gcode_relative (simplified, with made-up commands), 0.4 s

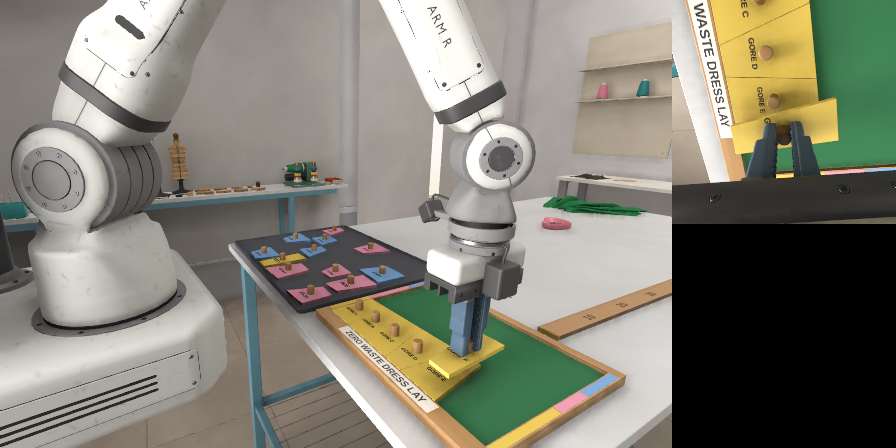R 406 -268 67, 0 2 -100, 100 -9 0, 12. Base. Camera 54 -505 318, 54 80 -25, 83 -56 0

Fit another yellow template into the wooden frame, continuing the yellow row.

G91 G1 X-7.6 Y-18.1 Z-22.7 A0.0 B0.0 C0.0 S0.3
